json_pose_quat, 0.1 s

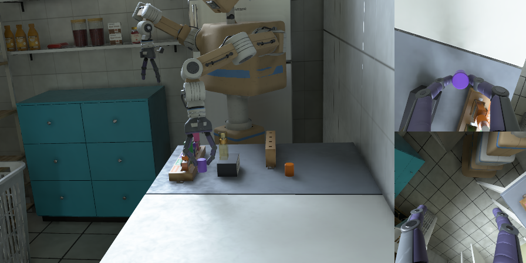R 308 -269 271, 0 0 -100, 0 100 0, 126, tips 0 -74 146, 0 74 147. L 532 436 85, 12 24 -96, 90 -43 1, 25, tips 0 22 146, 0 -20 146. Base. Camera 1321 1584 581, -54 -80 -27, -81 58 -7
{"right": {"position": [0.308, -0.269, 0.271], "rotation": [0.002, -0.001, -1.000, -0.001], "gripper": 0.126, "thumb": [0.000, -0.074, 0.146], "index": [0.000, 0.074, 0.147]}, "left": {"position": [0.532, 0.436, 0.085], "rotation": [0.068, -0.838, -0.529, -0.115], "gripper": 0.025, "thumb": [0.000, 0.022, 0.146], "index": [0.000, -0.020, 0.146]}, "base": [0.000, 0.000, 0.000]}

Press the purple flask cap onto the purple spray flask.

{"left": {"position": [0.516, 0.404, 0.126], "rotation": [0.069, -0.838, -0.529, -0.111], "gripper": 0.010, "thumb": [0.000, 0.007, 0.140], "index": [0.000, 0.002, 0.138]}}
